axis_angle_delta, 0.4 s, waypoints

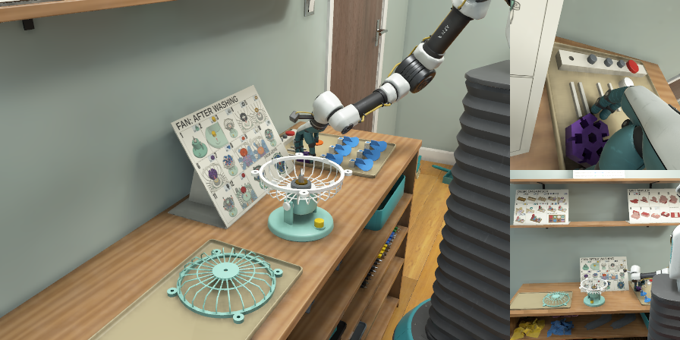R 276 -573 26, 0 0 -100, -29 -96 0, 76, tips 15 2 124, 24 92 125, 6 92 125, -10 40 66, -21 39 60. Base. Camera 1295 485 627, -55 -73 -41, -79 61 -2

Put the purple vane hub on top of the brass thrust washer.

position: 0.0 0.0 0.0; rotation: -0.25 -0.23 0.94 0.5; gripper: 6.4; thumb: 0.0 0.6 0.0; index: 0.0 -0.6 0.0; middle: 0.0 -0.5 0.0; ring: 0.0 0.0 0.0; little: 0.0 0.0 0.0
base: 0.0 0.0 0.0
